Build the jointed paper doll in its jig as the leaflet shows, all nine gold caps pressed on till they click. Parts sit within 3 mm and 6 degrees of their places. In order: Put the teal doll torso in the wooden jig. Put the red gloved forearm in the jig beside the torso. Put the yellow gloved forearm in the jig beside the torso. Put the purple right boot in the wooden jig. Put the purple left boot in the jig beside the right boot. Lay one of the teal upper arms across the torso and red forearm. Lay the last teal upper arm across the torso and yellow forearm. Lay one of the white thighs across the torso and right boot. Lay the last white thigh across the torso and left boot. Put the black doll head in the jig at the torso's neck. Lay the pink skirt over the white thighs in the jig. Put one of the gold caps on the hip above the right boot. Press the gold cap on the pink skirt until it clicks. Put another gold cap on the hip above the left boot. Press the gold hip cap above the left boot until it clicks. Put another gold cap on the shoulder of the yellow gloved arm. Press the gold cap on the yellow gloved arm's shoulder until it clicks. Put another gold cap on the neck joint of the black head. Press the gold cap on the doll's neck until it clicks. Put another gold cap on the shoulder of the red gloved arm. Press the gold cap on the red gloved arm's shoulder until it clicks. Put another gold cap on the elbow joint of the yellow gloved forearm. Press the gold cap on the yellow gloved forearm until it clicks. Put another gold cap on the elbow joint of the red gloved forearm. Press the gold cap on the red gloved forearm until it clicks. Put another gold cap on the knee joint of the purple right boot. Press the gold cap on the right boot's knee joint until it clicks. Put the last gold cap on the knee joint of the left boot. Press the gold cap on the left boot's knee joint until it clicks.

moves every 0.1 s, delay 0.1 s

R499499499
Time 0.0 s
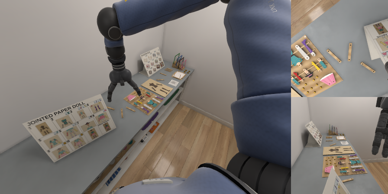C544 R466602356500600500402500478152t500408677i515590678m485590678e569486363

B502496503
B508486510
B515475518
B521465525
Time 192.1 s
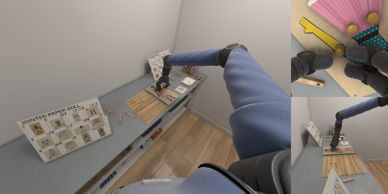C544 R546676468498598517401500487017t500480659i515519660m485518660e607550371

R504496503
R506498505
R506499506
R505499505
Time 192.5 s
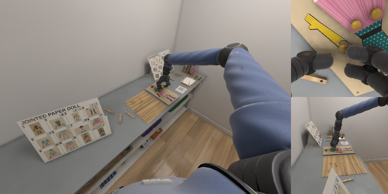C544 R548675470497598517401500487017t500480659i515519660m485518660e607550371

R503499502
R501500500
R500502499
R500503499
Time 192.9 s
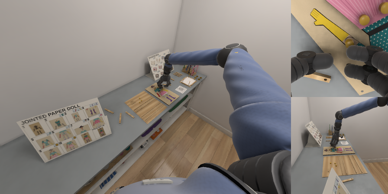C544 R549676471497598517401500487017t500480659i515519660m485518660e607551371

R500503499
R500504499
R500505499i500501502
R500505499i500501503
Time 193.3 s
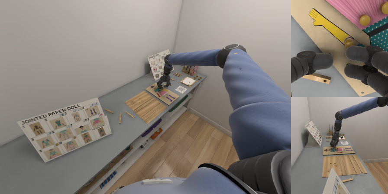C544 R549676472497598517401500487016t500480659i515518658m485518660e606552372

Ri500502504
Ri500502505
Ri500503505
hold
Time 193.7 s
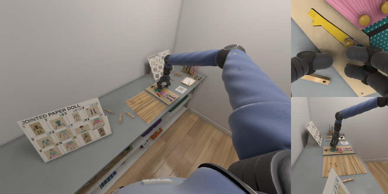C544 R549677472497599517401499487016t500480659i515517658m485518660e606552372

Ri500504506
R501499498i500505506
R501492498
R501489498i500506505
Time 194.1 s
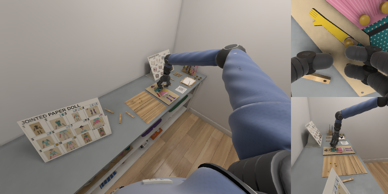C544 R550676472497599517401499487016t500480659i515517660m485518660e606552372

R499488498
R489489493i500499498
R477493486i500497496e490496504
R463497478500499499500
